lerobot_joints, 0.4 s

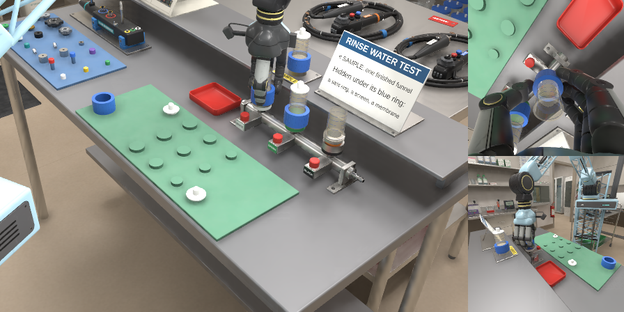R joints 15 54 2 76 -2 51 -26, 844 -197 962, -1 1 -100, 97 22 -1, 51, tips 0 -34 176, 30 27 177, 0 40 179, -30 26 177. Torso joints 596. Camera -231 -595 1626, 73 32 -60, 42 -91 4
{"j1.pos": 15.3, "j2.pos": 53.5, "j3.pos": 1.9, "j4.pos": 75.8, "j5.pos": -1.6, "j6.pos": 51.2, "j7.pos": -26.0, "grip.pos": 33, "thumb_x.pos": 0.0, "thumb_y.pos": -34.3, "thumb_z.pos": 175.7, "index_x.pos": 30.3, "index_y.pos": 26.7, "index_z.pos": 176.7, "middle_x.pos": 0.0, "middle_y.pos": 39.7, "middle_z.pos": 178.6, "ring_x.pos": -30.3, "ring_y.pos": 25.5, "ring_z.pos": 176.7, "t1.pos": 595.9}

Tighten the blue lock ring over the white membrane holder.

{"j1.pos": 8.8, "j2.pos": 53.8, "j3.pos": -8.7, "j4.pos": 76.0, "j5.pos": 9.4, "j6.pos": 51.1, "j7.pos": 12.8, "grip.pos": 24, "thumb_x.pos": 0.0, "thumb_y.pos": -21.2, "thumb_z.pos": 172.5, "index_x.pos": 30.3, "index_y.pos": 26.2, "index_z.pos": 176.2, "middle_x.pos": 0.0, "middle_y.pos": 24.3, "middle_z.pos": 175.7, "ring_x.pos": -30.3, "ring_y.pos": 25.6, "ring_z.pos": 176.5, "t1.pos": 595.8}
